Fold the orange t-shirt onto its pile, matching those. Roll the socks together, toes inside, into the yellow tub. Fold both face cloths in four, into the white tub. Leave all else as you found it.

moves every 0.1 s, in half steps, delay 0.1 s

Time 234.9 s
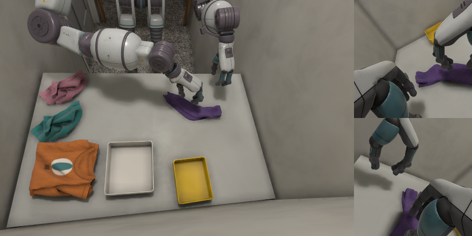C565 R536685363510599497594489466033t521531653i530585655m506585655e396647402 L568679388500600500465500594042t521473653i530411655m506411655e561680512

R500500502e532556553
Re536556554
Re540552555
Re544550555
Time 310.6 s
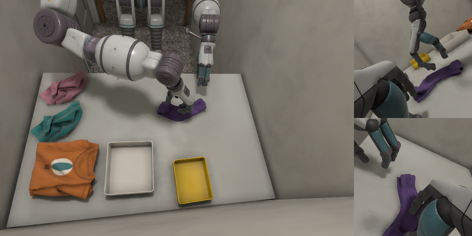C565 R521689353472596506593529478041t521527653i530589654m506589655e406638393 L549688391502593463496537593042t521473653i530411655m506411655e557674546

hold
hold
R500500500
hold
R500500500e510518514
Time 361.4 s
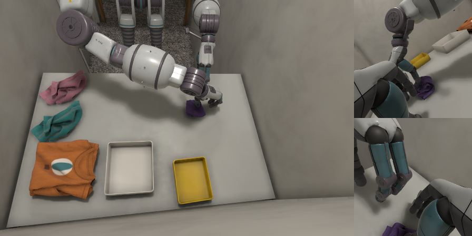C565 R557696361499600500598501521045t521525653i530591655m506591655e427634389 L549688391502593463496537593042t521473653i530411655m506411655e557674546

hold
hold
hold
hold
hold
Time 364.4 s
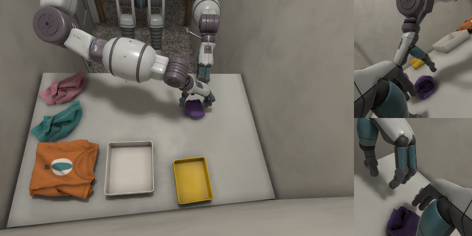C565 R544691359502599490599500514097t521499653i530617655m506616655e409634389 L550688391502593463496537593042t521473653i530411655m506411655e557674546

R500522500
R498526498
R498528498
R498528498
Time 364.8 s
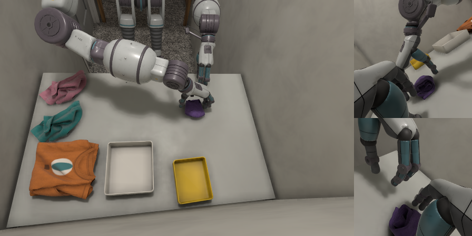C565 R544694359502599490599500514097t521499653i530617655m506616655e410635390 L550688391502593463496537593042t521473653i530411655m506411655e557674546

R500524498
R500518498
hold
hold
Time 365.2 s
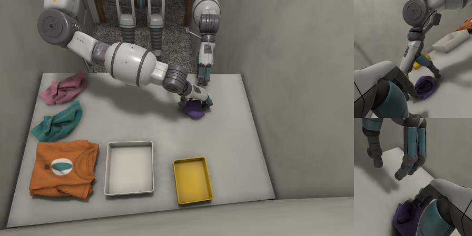C565 R543700359502599490599500514097t521499653i530617655m506617655e410637392 L550688391502593463496537593042t521473653i530411655m506411655e557674546

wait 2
Rt501502500i500498500m500497500
Rt501506500i500495500m500494500
Rt500509500i500492500m500491500
Rt500510500i500490500m500490500
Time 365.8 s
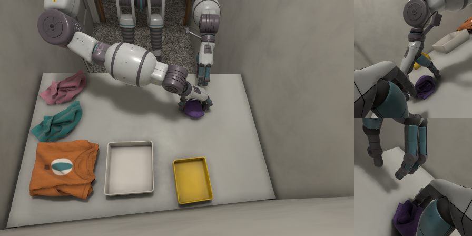C565 R543700358502599490599500514092t521502654i530614655m506614655e410637392 L550688391502593463496537593042t521473653i530411655m506411655e557674546

Rt500510500i500490500m500489500
Rt500510500i500490500m500489500
Rt500509500i500490500m500489500
Rt500509500i500489500m500489500
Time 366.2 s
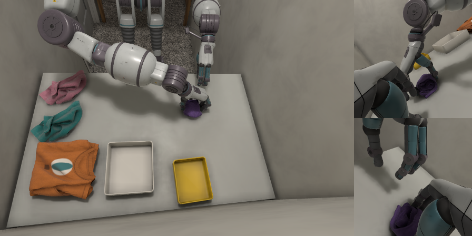C565 R543700358502599490599500514066t522514654i530601655m506600655e410637392 L550688391502593463496537593042t521473653i530411655m506411655e557674546

Rt500509500i500489500m500489500
Rt500509500i500489500m500489500
Rt500510500i500489500m500489500
Rt500511499i500489499m500489499
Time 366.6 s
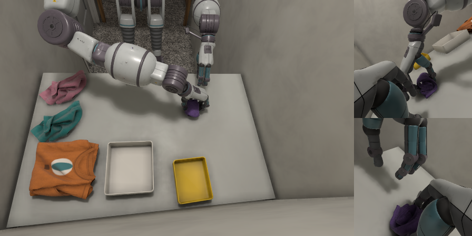C565 R543700358502599490599500514041t521525654i530587655m506586655e410637392 L550688391502593463496537593042t521473653i530411655m506411655e557674546

Rt500511499m500494499
Rt500511500i500494500m500495500
Rt500503499i500497499m500498499
Rt501513496i499489497m500493498
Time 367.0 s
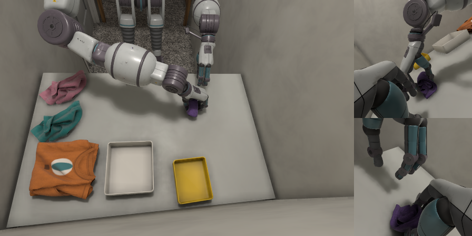C565 R543700358502599490599500514020t521536653i530577655m506576655e410637392 L550688391502593463496537593042t521473653i530411655m506411655e557674546

Rt502523492i499483494m500489496
Ri499485495
Rt503518494i500488496
Rt503517495i500490497m501494498
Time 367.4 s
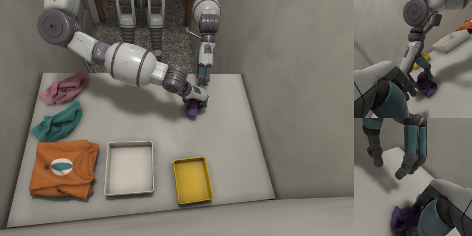C565 R543700358502599490599500514009t521541652i530570653m506571653e410637392 L550688391502593463496537593042t521473653i530411655m506411655e557674546

Rt502515496
Rt502514496i500491497
Rt502512497i500492498m500495499
Rt502510498i499494498
Rt501509498i499494498
Rt501507499i500495499m500496499
Rt501506499i500496499
R500500498t501504499i500497499m500497499
R500494498i500498499
R498488498t501503499i500498500
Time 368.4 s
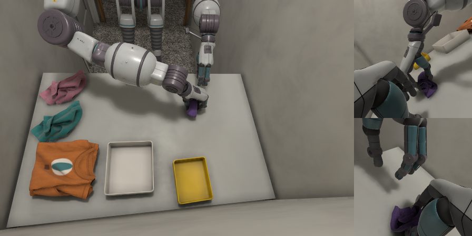C565 R543700358502599490599500514011t521538653i530570654m506570655e410637392 L550688391502593463496537593042t521473653i530411655m506411655e557674546

R498480498i500499500
R498476498t500503500m500498500
R500472498
R500472498t500503500
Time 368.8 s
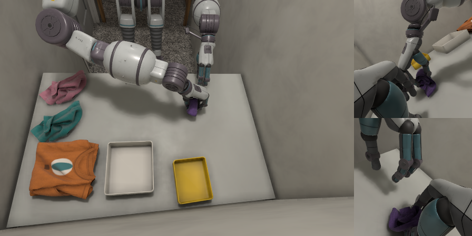C565 R543696358502599490599500514013t521537653i530571655m506570655e410636391 L550688391502593463496537593042t521473653i530411655m506411655e557674546

R500474498
R498480500t500504499
R500484500
R500488500
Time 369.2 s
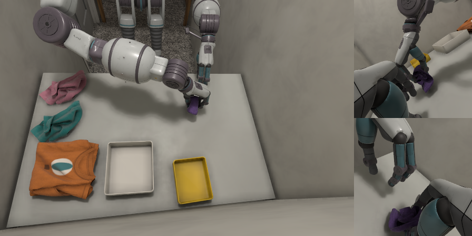C565 R543691358502599490599500514013t521537654i530571655m506570655e409634390 L550688391502593463496537593042t521473653i530411655m506411655e557674546

hold
hold
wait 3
R499486492e501486492
R498474484e502478486
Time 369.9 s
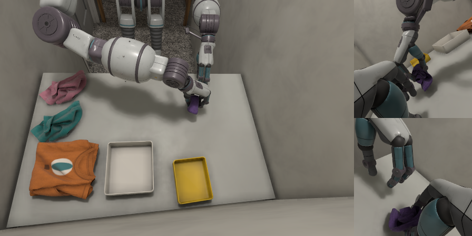C565 R543690358502599490599500514013t521537654i530571655m506570655e409633389 L550688391502593463496537593042t521473653i530411655m506411655e557674546

R500460474
R498464473
R498456463
R495456455
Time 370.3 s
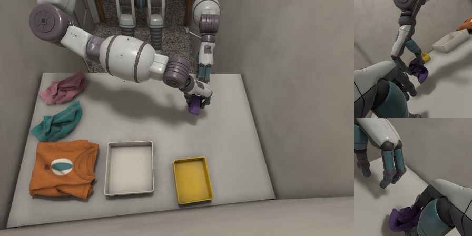C565 R543683353502599490599500514013t521537654i530571655m506570655e409629386 L550688391502593463496537593042t521473653i530411655m506411655e557674546

R494468446498502500500
R492478436494502499500
R489482427492504501500
R485484423492504501500
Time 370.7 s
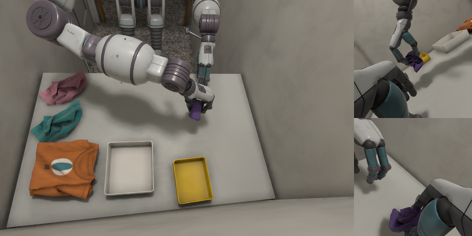C565 R542676342502599488599500514013t521537654i530571655m506570655e411624384 L550688391502593463496537593042t521473653i530411655m506411655e557674546

R484486419490504498500
R482490418490504498500e506480489
R482492422490504498500e508480489
R483494427492504499500e509482491
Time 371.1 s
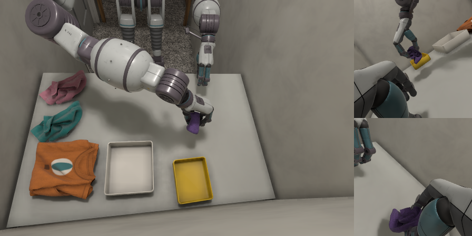C565 R538674326502598482599500511013t521537654i530571655m506570655e412621382 L550688391502593463496537593042t521473653i530411655m506411655e557674546

R486496435494504499500
R488498446494504499500
R489498454
R490498460496502501500
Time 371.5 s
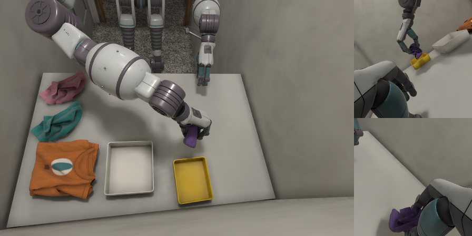C565 R536673312502598478600500508013t521537654i530571655m506570655e415618380 L550688391502593463496537593042t521473653i530411655m506411655e557674546

R494500475
R497500491498500500500
hold
R500498502498500500500
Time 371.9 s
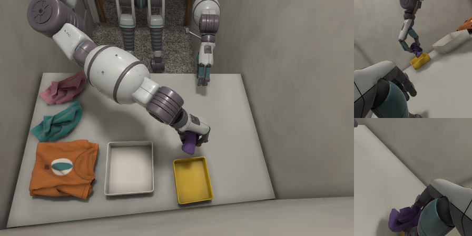C565 R534673306502597477600500508013t521537654i530571655m506570655e417617380 L550688391502593463496537593042t521473653i530411655m506411655e557674546

hold
hold
hold
B501500500
B510500500
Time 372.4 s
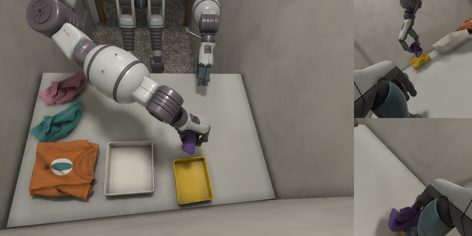C565 R534672307502597476600500508013t521537654i530571655m506570655e416617380 L550688391502593463496537593042t521473653i530411655m506411655e557674546

B525500500
B541500501
B551500501
B552500501
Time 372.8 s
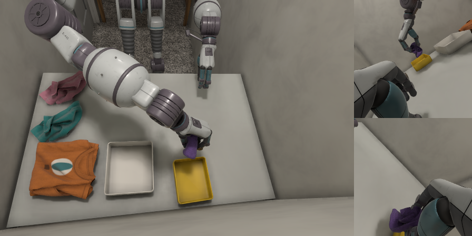C565 R535671300502597475600500508013t521537654i530571655m506570655e417617371 L551687384502592462496538592042t521473653i530411655m506411655e558674538

B545500500
B529500500
hold
hold
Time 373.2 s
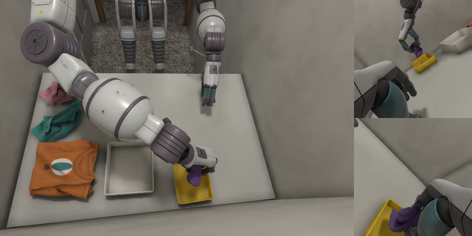C565 R539674278502597476600500508013t521537654i530571655m506570655e421617353 L554689363502593463496537593042t521473653i530411655m506411655e561674519

hold
hold
hold
hold
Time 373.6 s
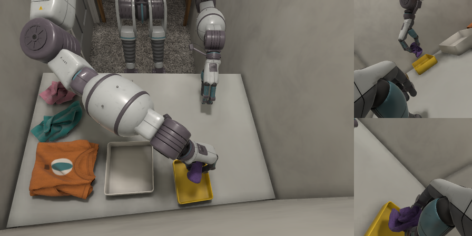C565 R539671281502597475600500508013t521537654i530571655m506570655e421617353 L554688366502593462496538593042t521473653i530411655m506411655e561674520

hold
hold
hold
hold
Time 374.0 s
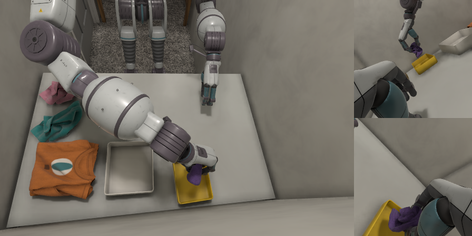C565 R539672280502597476600500508013t521537654i530571655m506570655e421617353 L554688365502593463496537593042t521473653i530411655m506411655e561674519

hold
hold
hold
hold
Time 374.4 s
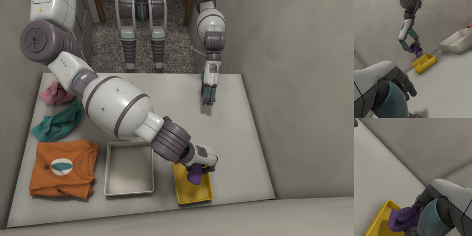C565 R539673280502597476600500508013t521537654i530571655m506570655e421617353 L554688365502593463496537593042t521473653i530411655m506411655e561674520

hold
R501506496
R502512490
R502518488
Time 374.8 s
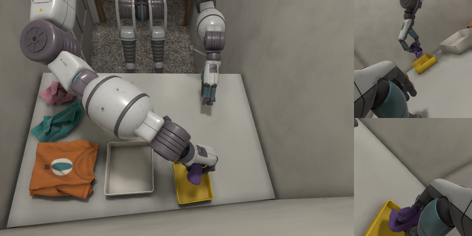C565 R539673280502597476600500508013t521537654i530571655m506570655e421617353 L554688365502593463496537593042t521473653i530411655m506411655e561674520

R502518488
R502524486
R502528486
R502536488
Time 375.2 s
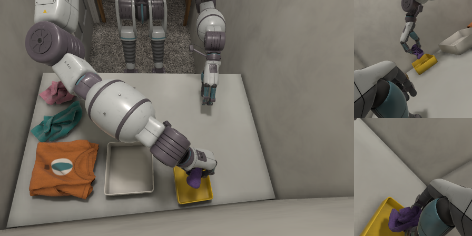C565 R539676277502597476600500508013t521537654i530571655m506570655e424618354 L554688365502593463496537593042t521473653i530411655m506411655e561674520

R502538490500500500500
R501542494502498500500
R501544494506496501500
R503544496506494501500
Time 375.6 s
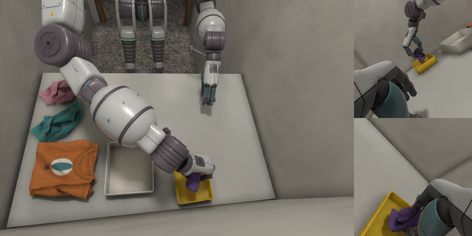C565 R539684275502597477600500509013t521537654i530571655m506570655e428620355 L554688365502593463496537593042t521473653i530411655m506411655e561674520

R502542498506494501500
R498538498504496501500
R497534495502498500500
R493528493
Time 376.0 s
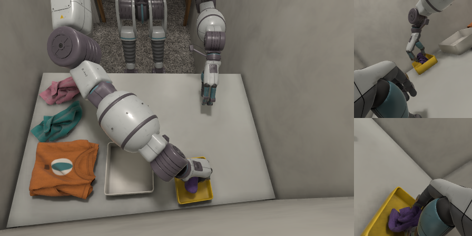C565 R540693275503598481599500512013t521537654i530571655m506570655e435622356 L554688365502593463496537593042t521473653i530411655m506411655e561674520

R493522493
R493518493
R493514493
hold
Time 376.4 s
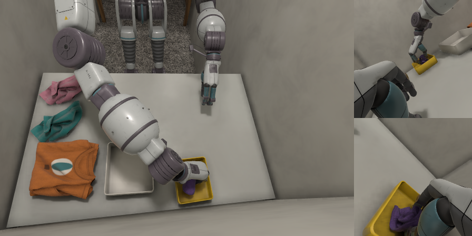C565 R538698273503598481599500513013t521537654i530571655m506570655e437624357 L554688365502593463496537593042t521473653i530411655m506411655e561674520

hold
hold
hold
Rt500502499i500501500m500500499
Rt500495500i500509501m500509500
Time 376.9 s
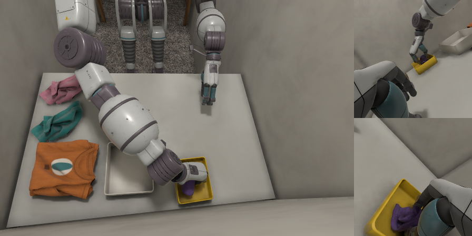C565 R538699273502598481599500513013t521537654i530571655m506570655e438624358 L554688365502593463496537593042t521473653i530411655m506411655e561674520

Rt500489500i500518500m500512499
Rt500488500i500518500m500517499
Rt500491499i500515499m500515499
Ri499510499m500510500
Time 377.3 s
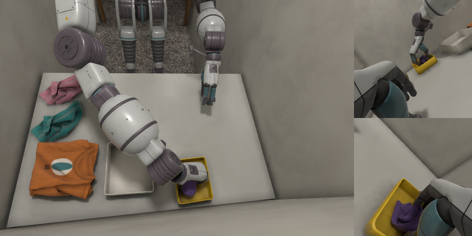C565 R538699273502598481599500513042t521526654i530589655m506586654e438624358 L554688365502593463496537593042t521473653i530411655m506411655e561674520

Ri499507500
Rt500499500m500501500
Ri500501500
Rt500501501i501502500
R502498500t501505500i501498500m500499500
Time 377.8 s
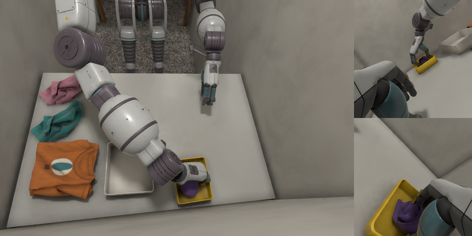C565 R538699273502598481599500513052t521523653i529597654m506593654e438624358 L554688365502593463496537593042t521473653i530411655m506411655e561674520

Rt501509499i500495500m500498500
Rt501509499i500494500m500497500
Rt500505499
R500498498i500498500m500498500
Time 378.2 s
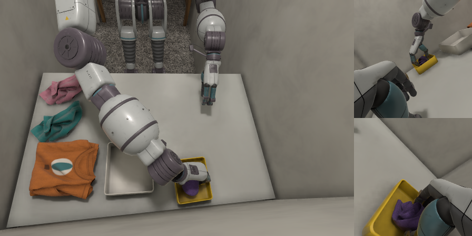C565 R538699273502598481599500513039t522532652i530593654m506591654e438624358 L554688365502593463496537593042t521473653i530411655m506411655e561674520

Rt500499500m500498500
hold
R502500502t500498501
hold
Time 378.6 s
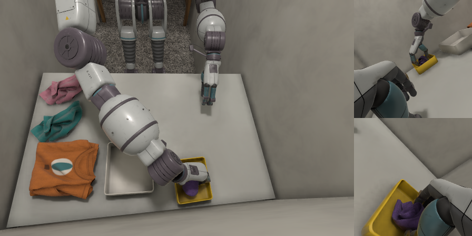C565 R538699273502598481599500513038t522532652i530592654m506589654e438623357 L554688365502593463496537593042t521473653i530411655m506411655e561674520

Ri500501500
hold
Rt500499500
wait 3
R500494500
R502490500
R502486500
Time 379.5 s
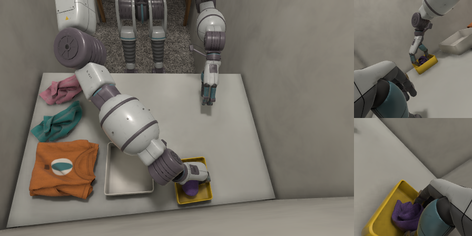C565 R538698273502598481599500513041t522529653i530592654m506589654e438623357 L554688365502593463496537593042t521473653i530411655m506411655e561674520

R502488500e497488493
R502486500e495488493
R502486500
hold
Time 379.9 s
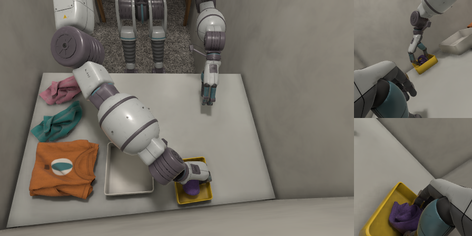C565 R539695273502598481599500512041t522529653i530592654m506589654e437621356 L554688365502593463496538593042t521473653i530411655m506411655e561674520

hold
R502498500
hold
hold
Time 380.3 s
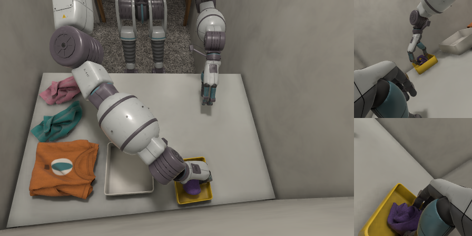C565 R539694273502598481599500513041t522529653i530592654m506589654e436621356 L554688365502593463496537593042t521473653i530411655m506411655e561674520

hold
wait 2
R502492500t500499500i500501500m500501500
R504484501t500492501i500506501m500507501
R506480501t500484501i500512501m500515501
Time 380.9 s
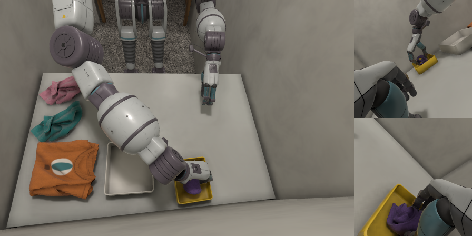C565 R539693273502598481599500513042t522528653i530593654m506589654e436621356 L554688365502593463496537593042t521473653i530411655m506411655e561674520

R504482503t500481500i500513500m500517500
R504482503
R502480502
R502480502
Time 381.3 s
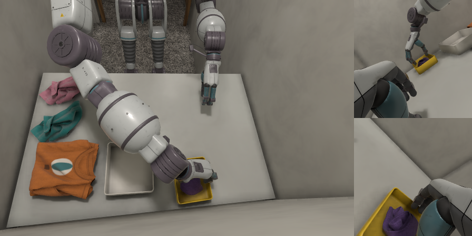C565 R540690274502598481599500513077t521509653i530607655m506607655e435620356 L554688365502593463496537593042t521473653i530411655m506411655e561674520

R500480502
R500480502
R497480504
R497482504
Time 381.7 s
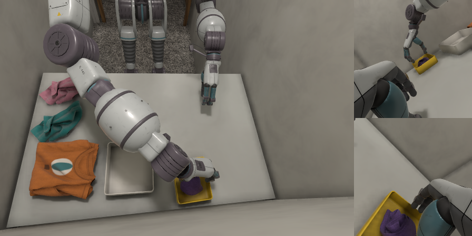C565 R540685274502598481599500513079t521508653i530607655m506608655e434619355 L554688365502593463496537593042t521473653i530411655m506411655e561674520

R499480504
R501480504
R501480506
R499482506
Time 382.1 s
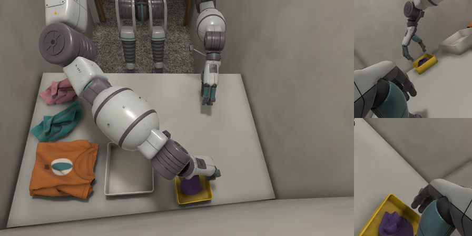C565 R540682275502598481599500513079t521508653i530607655m506608655e432618354 L554688365502593463496537593042t521473653i530411655m506411655e561674520

R497482506
R499480506
R499482506
R499488504
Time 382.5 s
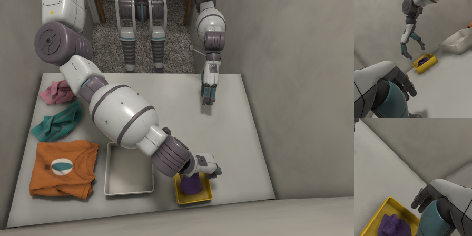C565 R539677276502598481599500513079t521508653i530607655m506608655e429617354 L554688365502593463496537593042t521473653i530411655m506411655e561674520

hold
hold
hold
B496500500
B484500500
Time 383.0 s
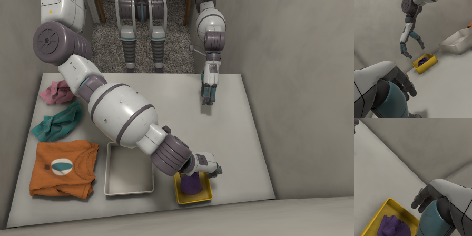C565 R539676277502598481599500513079t521508653i530607655m506608655e428617353 L554688365502593463496537593042t521473653i530411655m506411655e561674520

B468500499
B453500499
B445500499
B445500499
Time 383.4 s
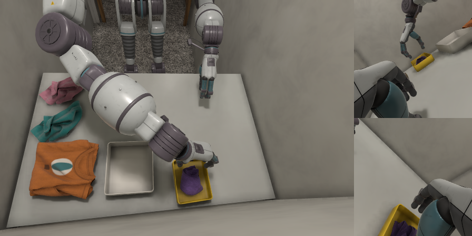C565 R537677290502598482599500512079t521508653i530607655m506608655e427617364 L552688378502593463496537593042t521473653i530411655m506411655e560674530

B454500499
B468500500
B485500500
hold
